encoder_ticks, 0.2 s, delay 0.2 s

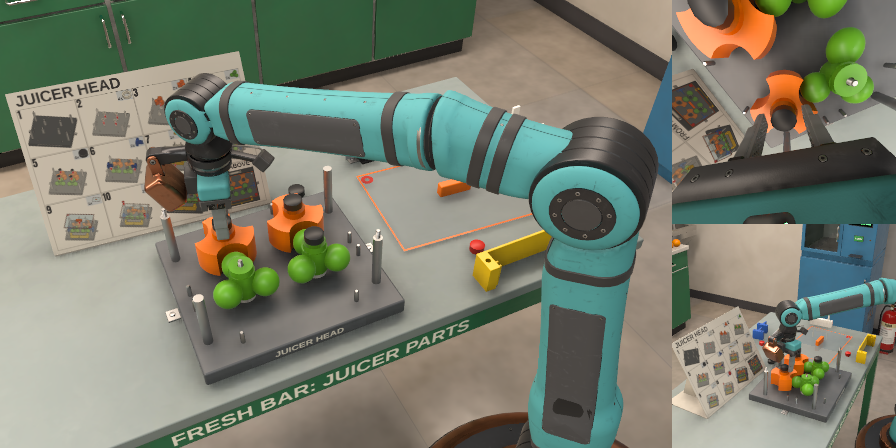R joints -36 3 98 -1 79 -36, 575 366 124, 1 -1 -100, -95 31 -1, 49. Base. Camera -253 559 884, 66 -32 -68, -45 -89 -1
1643,2087,3158,2042,2944,1635,49,0,0,2048

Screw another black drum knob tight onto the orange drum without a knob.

1644,2088,3157,2046,2946,1000,49,0,0,2048
